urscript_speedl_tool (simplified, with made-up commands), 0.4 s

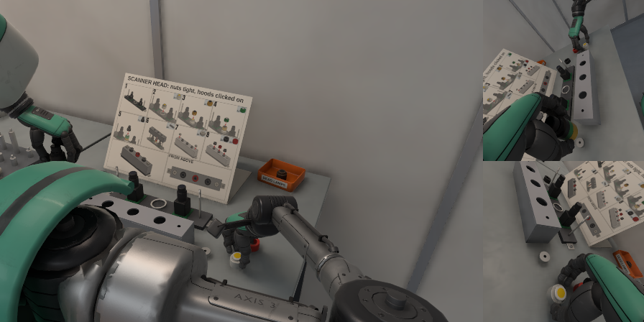R 22 573 583, 1 100 -1, -41 1 91, 37, tips 15 21 124, 24 73 125, 6 72 125, -10 40 66, -22 39 59. L -407 446 731, 1 100 0, -99 1 -13, 24, tips 14 -28 124, 24 -68 125, 6 -66 125, -10 -43 56, -22 -41 51. Base. Camera 598, 3 50 87, 100 -5 0

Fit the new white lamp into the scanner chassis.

right: speedl(in_tool([0.000, 0.000, 0.004, 0.00, 0.00, 0.00]), a=5)
right: rq_move(189)
right: set_thumb([0.000, 0.007, 0.000])
right: set_index([0.000, -0.018, 0.000])
right: set_middle([0.000, -0.019, 0.000])
right: set_ring([0.000, 0.000, 0.000])
right: set_little([0.000, 0.000, 0.000])
left: speedl(in_tool([0.000, 0.000, 0.000, 0.00, 0.00, 0.00]), a=5)
left: rq_move(231)
left: set_thumb([0.000, 0.000, 0.000])
left: set_index([0.000, 0.000, 0.000])
left: set_middle([0.000, 0.000, 0.000])
left: set_ring([0.000, 0.000, 0.000])
left: set_little([0.000, 0.000, 0.000])
set_base([0.000, 0.000, 0.000])
